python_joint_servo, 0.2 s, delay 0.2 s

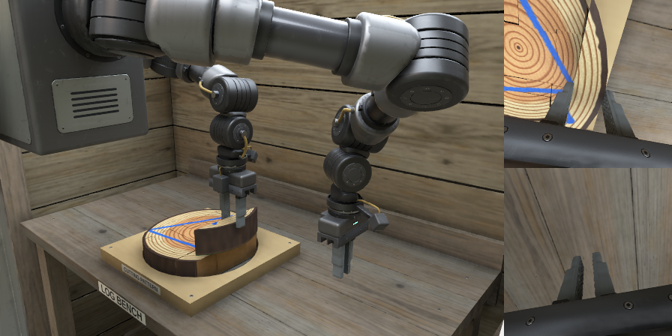R joints 77 50 -114 104 -58 -16 52, 429 -363 108, 0 0 -100, -100 1 0, 14. L joints 80 -16 -112 82 -70 -6 6, 397 -91 150, -1 0 -100, -4 -100 0, 39. Torso joints 944. Base. Camera -260 -764 556, 70 65 -29, 68 -74 -1
right.servo_j([1.346, 0.873, -1.994, 1.818, -1.018, -0.278, 0.912])
right.gripper.move(0.014)
left.servo_j([1.400, -0.281, -1.948, 1.431, -1.224, -0.111, 0.113])
left.gripper.move(0.039)
torso.move(0.944)
base.move(0.000, 0.000, 0.000)

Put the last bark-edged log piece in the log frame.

right.servo_j([1.346, 0.874, -1.994, 1.817, -1.017, -0.277, 0.909])
left.servo_j([1.396, -0.299, -1.947, 1.396, -1.227, -0.109, 0.122])
left.gripper.move(0.029)
